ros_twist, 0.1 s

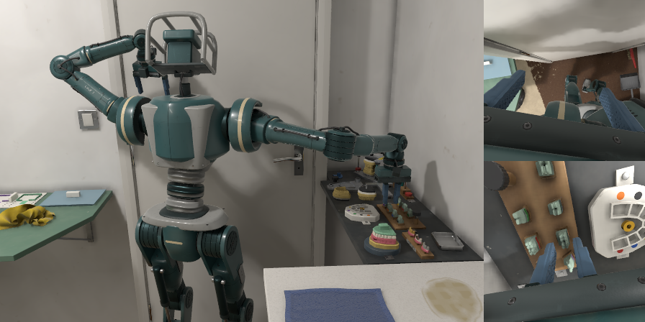R 209 -678 54, 0 1 -100, -34 94 1, 26. L 193 221 423, 31 6 -95, -3 -100 -7, 110. Base. Camera -1253 -658 632, 90 33 -29, 33 -94 -3

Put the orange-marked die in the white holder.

right_twist: {linear: {x: -0.001, y: 0.000, z: -0.032}, angular: {x: 0.00, y: 0.00, z: 0.00}}
right_gripper: {position: 0.023}
left_twist: {linear: {x: 0.000, y: 0.000, z: 0.000}, angular: {x: 0.00, y: 0.00, z: 0.00}}
left_gripper: {position: 0.110}
cmd_vel: {linear: {x: 0.000, y: 0.000}, angular: {z: 0.00}}
